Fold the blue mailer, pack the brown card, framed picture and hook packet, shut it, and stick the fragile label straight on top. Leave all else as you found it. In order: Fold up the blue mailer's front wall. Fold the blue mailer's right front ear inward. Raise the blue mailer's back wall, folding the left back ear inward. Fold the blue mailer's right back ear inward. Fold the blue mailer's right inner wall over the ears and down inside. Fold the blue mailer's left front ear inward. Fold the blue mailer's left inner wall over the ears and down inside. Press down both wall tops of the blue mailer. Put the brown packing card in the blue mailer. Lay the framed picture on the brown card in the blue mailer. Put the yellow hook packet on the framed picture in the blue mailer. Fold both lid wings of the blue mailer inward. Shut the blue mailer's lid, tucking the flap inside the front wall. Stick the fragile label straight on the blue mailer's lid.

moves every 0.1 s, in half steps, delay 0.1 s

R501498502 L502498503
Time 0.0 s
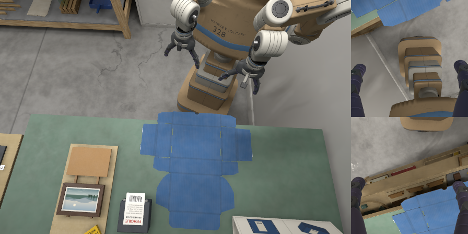C574 R504658362500600500591500459126t500426646i500574647e494590419 L562658332500600500409500541126t500575646i500426647e610593364

B502497503
B509491511
B518483523
B526475533
B534467542
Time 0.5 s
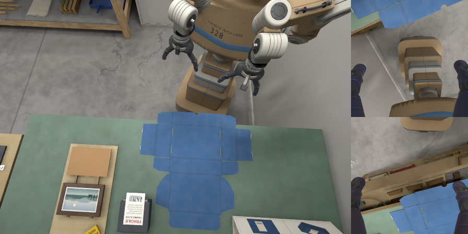C574 R502658356500600500593500463126t500426646i500574647e490590414 L560658329500600500407500537126t500575646i500426647e607593364

R498498504 L497498502 B539462549
B543459554
B544459555
B544458555
B541461551
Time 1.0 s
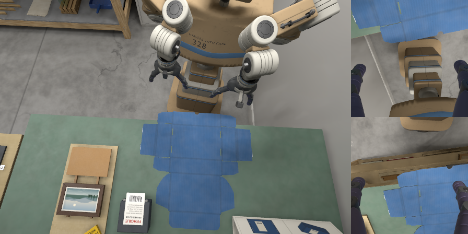C574 R490658331500600500598500481126t500426646i500574647e469590387 L552658315500600500402500519126t500575646i500426647e594593358

B535466544
B528473535
B520480525
B511489513
hold
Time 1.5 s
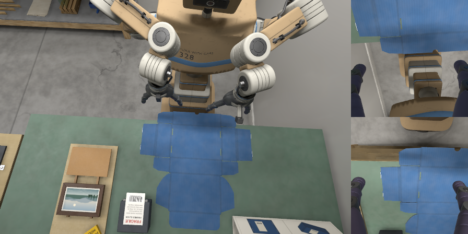C574 R485658312500600500600500494126t500426646i500574647e455590363 L549658304500600500400500506126t500575646i500426647e584592352

hold
hold
hold
hold
hold
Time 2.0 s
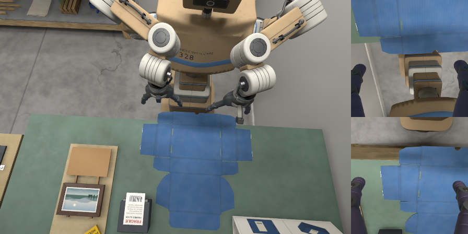C574 R485658312500600500600500494126t500426646i500574647e454590361 L549658304500600500400500506126t500575646i500426647e583593352

hold
L502496503
R501490502e502498492 L502490503e497492502
R499476503e502490487 L499478503e499478505
R500464504e502478485 L500464504e498462508
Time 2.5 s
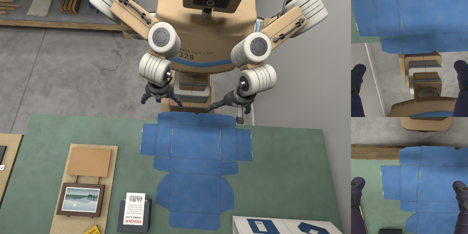C574 R485657312500600500600500494126t500426646i500574647e454590361 L549656304500600500400500506126t500575646i500426647e583592352

R502454503e506470487 L502452503e496456509
R502444503e514464492 L502442503e491452512
R501446502e514462496 L501446502e492454510
R501450502e511460498 L501450502e496456505
R499456503e505462497 L501458502e498458501
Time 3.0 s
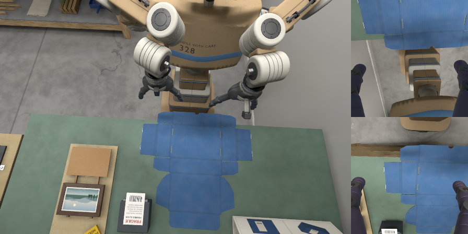C574 R485644312500600500600500494126t500426646i500574647e456581359 L549643304500600500400500506126t500575646i500426647e582580356

R499458503e505462497 L501458502e498458501
R502456503e506460499 L502456503e498458501
R502456503e506460499 L500456504e498458501
R502454503e506460499 L499454503e498458501
R501454502e506458499 L501454502e496458500
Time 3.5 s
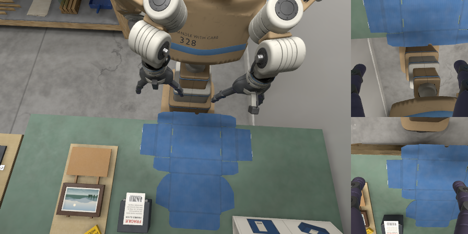C574 R485633312500600500600500494126t500426646i500574647e457570360 L549632304500600500400500506126t500575646i500426647e582568357

R499456503e506458499 L501454502e497458499
R499456503e503458498 L502454503e498458501
R502460503e502462496 L502460503e500458500
R502466503e495464491 L501466502e502460496
R501480502e495478491 L501480502e502472496
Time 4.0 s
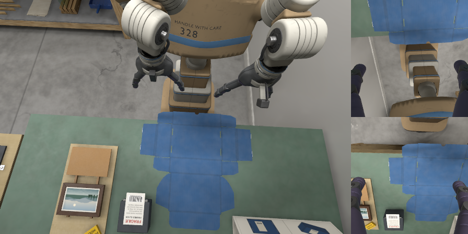C574 R485622312500600500600500494126t500426646i500574647e457559360 L549621304500600500400500506126t500575646i500426647e582556358

hold
hold
R500496504
hold
hold
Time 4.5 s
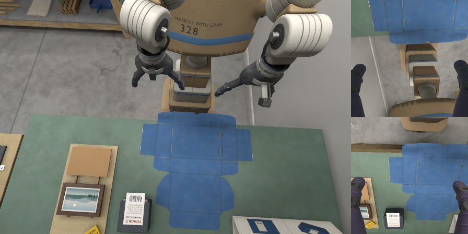C574 R485621312500600500600500494126t500426646i500574647e456556359 L549620304500600500400500506126t500575646i500426647e583552358

R499500503500498500500
R497518495499484505500
R496550481495456515500
R499588468493424523500
R511618463490394527500
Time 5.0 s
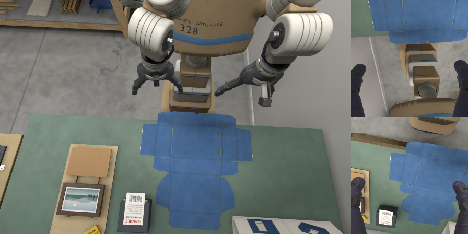C574 R484628309493600497599507515126t500426646i500574647e456557357 L549620304500600500400500506126t500575646i500426647e583552358

R534644471491370524500
R563658488491356517500e510562443
R589660517491354505500
R606646549492362495500
R604618573493382488500
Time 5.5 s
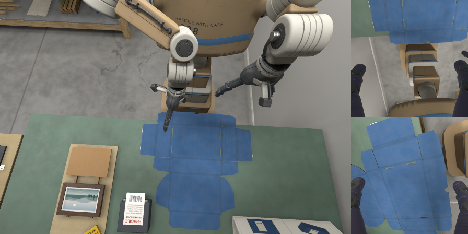C574 R498667305493597479522522595126t500426646i500574647e460570345 L549620304500600500400500506126t500575646i500426647e583552358

R588584578493408484500
R561550564495438484500
R534522538497468490500
R512506516
hold
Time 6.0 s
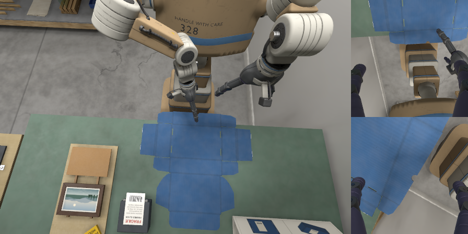C574 R515683318515596477467527590126t500426646i500574647e462581338 L549620304500600500400500506126t500575646i500426647e583552358

hold
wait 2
R499496503
R500494504
hold
hold
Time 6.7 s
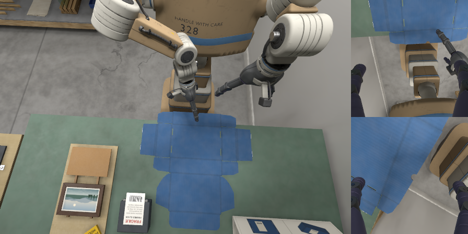C574 R515683319516596477467527590126t500426646i500574647e462581338 L549620304500600500400500506126t500575646i500426647e583552358

hold
Rt500511500i500489500 L499506498499500503500t500489500i500511500
Rt500512500i500488500 L501516495498500504500t500488500i500512500
Rt500511500i500489500 L502522492496500505500t500489500i500511500
Rt500508499i500490499 L500524493494502506500t500492499i500510499e522512475
Rt500506500i500489500 L499524491495502508500t500494500i500511500e525516469
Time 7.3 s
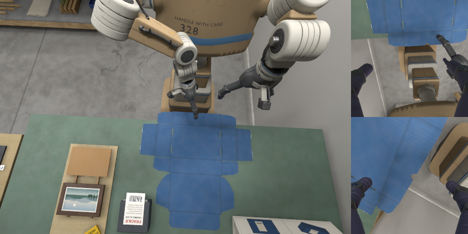C574 R515683319516596477467527590109t500437646i500562647e462581338 L549623303498600499400498506109t500563646i500438647e585553356

Rt500506500i500489500 L501526490495500508500t500494500i500511500e527518468
Rt500506500i500488500 L502530487495500508500t500494500i500512500
R498498501500498500500t500507500i500489500 L502534487495502508500t500493500i500512500
Rt500507500i500489500 L501536486494502510500t500493500i500512500
R499498503t500508500i500488500 L500540484493500511500t500492500i500512500
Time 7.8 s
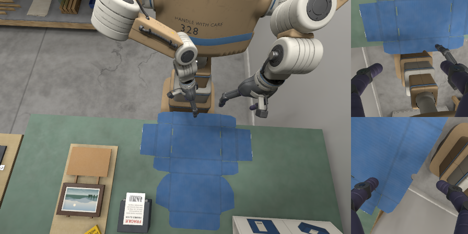C574 R515683319516596477466527590083t500447646i500546647e462581338 L549631299491600495401492508083t500553646i500454647e593557350

Rt500508500i500488500 L500540484493500511500t500492500i500512500
Rt500508500i500488500 L501542483492502510500t500492500i500512500
Rt500508500i500495500 L500542481492502510500t500492500i500505500
Rt500509500i500495500 L500542484493502511500t500491500i500505500
Rt500512500 L500542484493502511500t500488500
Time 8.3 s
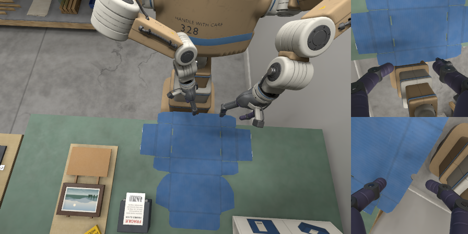C574 R515683319516596477466527590056t500459646i500531647e462581338 L549643293482598489402483509055t500541646i500469647e601562343

Rt500502500i500496499 L501540483494500510500t500498500i500504499
Rt500509498i500484496 L500542481494500510500t500491498i500516496
Rt500503499i500496499 L500540484492502510500t500497499i500504499e528542472
Rt500512498i500487497 L501538486492502510500t500488498i500513497
Rt500501501i500507502 L501534486493500509500t500499501i500492502
